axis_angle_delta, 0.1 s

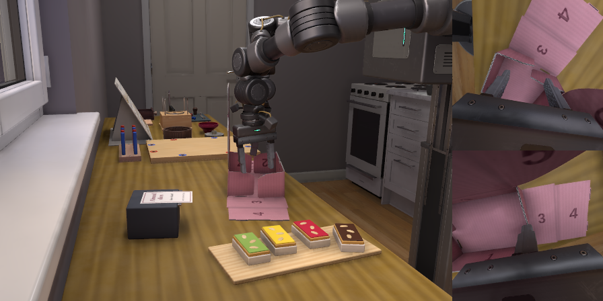R 500 -139 876, 14 -1 -99, -7 -100 0, 0. L 529 79 888, -9 0 -100, 98 17 -9, 70. Camera 741 1196 1206, -11 -97 -23, -99 11 0

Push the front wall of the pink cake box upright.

right position: 0.4 0.1 -0.7; rotation: 0.24 0.97 -0.01 0.2
left position: -0.5 0.7 -0.7; rotation: -0.04 0.19 -0.98 8.2; gripper: 7.0
